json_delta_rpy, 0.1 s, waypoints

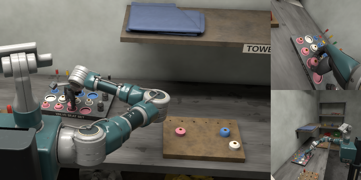R 560 -4 58, 2 2 -100, 89 45 3, 29, tips 15 24 124, 24 67 125, 6 68 125, -10 43 56, -22 42 51. Base. Camera -797 -336 1058, 83 3 -56, 5 -100 2

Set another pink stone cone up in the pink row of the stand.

{"arm": {"position": {"x": 0.2, "y": 0.0, "z": 0.6}, "rotation": {"roll": 0.1, "pitch": 0.2, "yaw": -0.1}, "grip": 0.16, "thumb": {"thumb_x": 1.2, "thumb_y": 16.1, "thumb_z": -3.9}, "index": {"index_x": -1.4, "index_y": -9.1, "index_z": -2.2}, "middle": {"middle_x": 0.6, "middle_y": -6.5, "middle_z": -2.1}, "ring": {"ring_x": -0.1, "ring_y": 0.3, "ring_z": -0.2}, "little": {"little_x": 0.5, "little_y": -0.5, "little_z": 0.3}}, "base": {"forward": 0.0, "left": -0.7, "turn_left": 0.0}}
